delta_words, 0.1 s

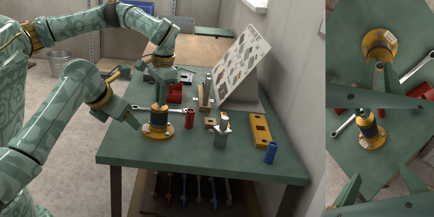R -75 403 663, 40 77 50, 78 0 -62, 74. L 21 412 812, 1 100 1, -45 0 89, 18. Base. Camera 535, 3 48 88, 100 -7 0

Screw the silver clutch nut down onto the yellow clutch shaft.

R right 0 L right 1 near 1 close 18 B500500500
